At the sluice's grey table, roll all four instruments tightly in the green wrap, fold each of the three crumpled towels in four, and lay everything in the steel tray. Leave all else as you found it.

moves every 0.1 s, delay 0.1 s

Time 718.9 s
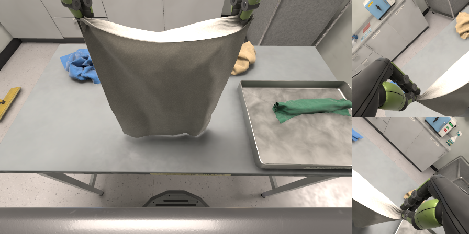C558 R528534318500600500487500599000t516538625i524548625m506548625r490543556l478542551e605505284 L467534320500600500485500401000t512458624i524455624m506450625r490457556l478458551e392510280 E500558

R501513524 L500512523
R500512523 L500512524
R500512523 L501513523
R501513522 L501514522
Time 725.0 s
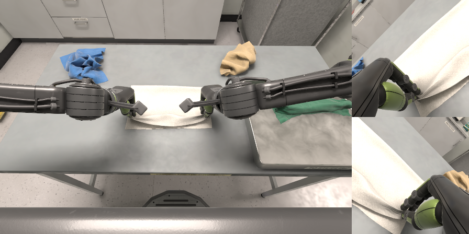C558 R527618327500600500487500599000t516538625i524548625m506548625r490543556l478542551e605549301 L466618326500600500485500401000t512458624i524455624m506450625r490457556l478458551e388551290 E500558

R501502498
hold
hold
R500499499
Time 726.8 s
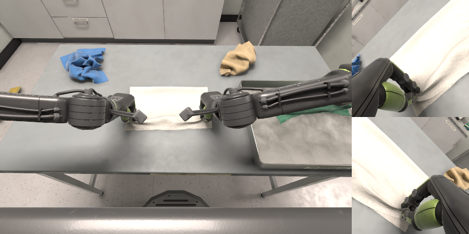C558 R527622325500600500487500599000t517539624i524552626m507552624r490542558l478541552e605553301 L465622324500600500485500401000t512456623i524451625m506447624r490458558l478459552e388554289 E500558

Rt499478500i499519498m499520499 Lt501524500i499478499m500481500r500501505l500501502
Rt500492500i498508499m500508500r500500502 Lt500509499i499491499r500501503l500500502
Rr500500502l500500502 Lr500500501
Ri500501500r500500502 Lr500500501
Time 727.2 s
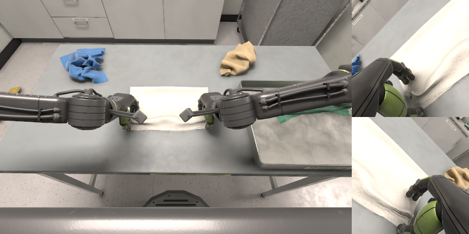C558 R527623324500600500487500599056t515511624i524582625m506582625r490541564l479539558e605553301 L465622324500600500485500401055t515489624i524419626m506419626r490460565l478460557e388554289 E500558

Rr500500502 Ll500500501
hold
Rr500499501
Ll501501501
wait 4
R501498499 L500498499
R501496499 L500497499
R500495499 L501496499
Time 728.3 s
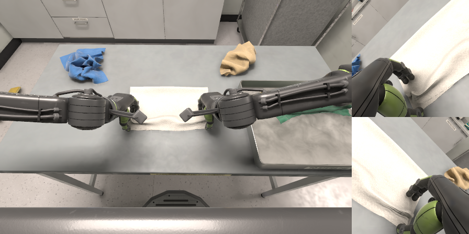C558 R527622325500600500487500599055t515512624i524582625m507582626r490540566l478539560e605553301 L465622324500600500485500401055t515488624i524418626m506418625r490460566l479461560e387554289 E500558

R500496499e499495501 L501495499
R500496499 L500495499
R500495499 L500495499
R500492499 L501492499
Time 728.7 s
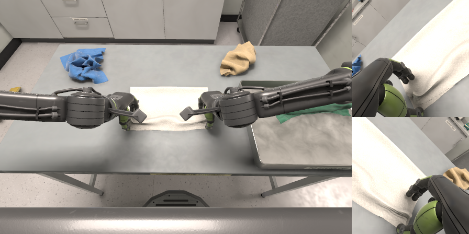C558 R527621325500600500487500599055t515512624i524582625m507582626r490540566l478539560e605551301 L465620324500600500485500401055t515488624i524418626m506418625r490460566l479461560e387553289 E500558

R500488499 L501488499
R500484499 L500484499
R501482499 L500483499
R501482499 L500482499
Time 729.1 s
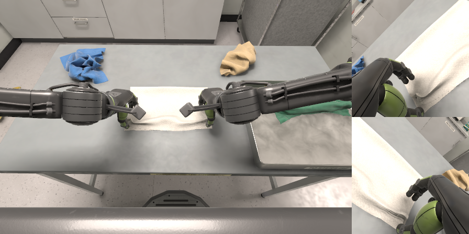C558 R527616324500600500487500599055t515512624i524582625m507582626r490540566l478539560e605549301 L465616324500600500485500401055t515488624i524418626m506418625r490460566l479461560e387551289 E500558

R500483499 L500483499e500487499
R500489499 L501489499e500492500
Le501497501
hold
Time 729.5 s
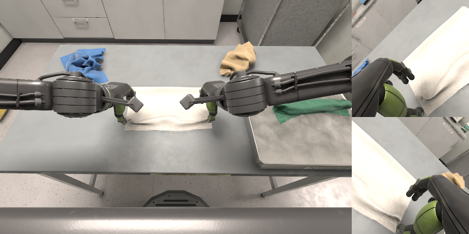C558 R527610325500600500487500599055t515512624i524582625m507582626r490540566l478539560e606545300 L465609324500600500485500401055t515488624i524418626m506418625r490460566l479461560e386547288 E500558

L500499500
hold
hold
R499499501500498500500 L501499499500502500500
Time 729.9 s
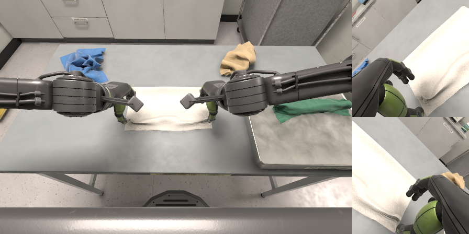C558 R527610325500600500487500599055t515512624i524582625m507582626r490540566l478539560e606545300 L465610324500600500485500401055t515488624i524418626m506418625r490460566l479461560e387547288 E500558

R498499505500496500500 L503499499500504500500
R497498509500492500500e501494498 L505498498500507500500
R495497513500489500500 L507498497500511500500
R493497517500486500500 L508499497500514500500
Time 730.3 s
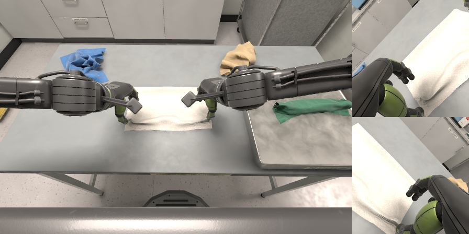C558 R526610328501600500479500598055t515512624i524582625m507582626r490540566l478539560e607544300 L467610324500600500476500403055t515488624i524418626m506418625r490460566l479461560e386547288 E500558

R492497519500484501500 L509499497500516500500
R493496520501483501500 L510498498501517500500
R493496520501483500500 L510498498501517500500
R492497520500483500500 L510499497500517500500
